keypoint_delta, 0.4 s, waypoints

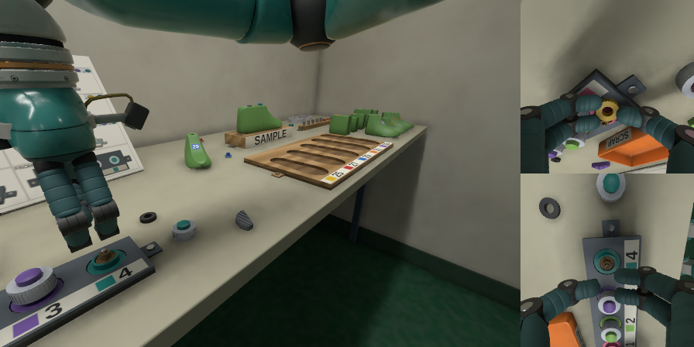R -186 149 201, 1 100 1, 73 0 -68, 13, tips 0 -16 130, 12 15 131, -12 14 131. L -305 188 55, 3 93 37, -100 3 -1, 14, tips 0 18 129, 12 -13 130, -12 -14 131. Base. Head -52 22. Camera 1054, 0 37 93, 100 0 0

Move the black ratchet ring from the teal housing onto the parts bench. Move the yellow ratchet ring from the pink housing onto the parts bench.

R500500500503500497497500503t500501500i500500500m500500500 L500495498515499501486500501t500495498i500503499m500505499 B500500500
